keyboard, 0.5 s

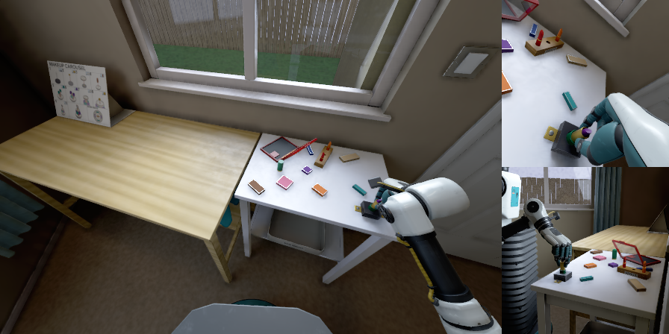R 412 504 314, 1 100 4, 43 -4 90, 4, tips 15 34 124, 17 59 125, 7 45 62, -10 43 56, -22 41 51. Base. Camera 565, -1 73 69, 100 1 0

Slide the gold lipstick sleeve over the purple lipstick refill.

> a1 f9 s2 x4 index 1 0 -1
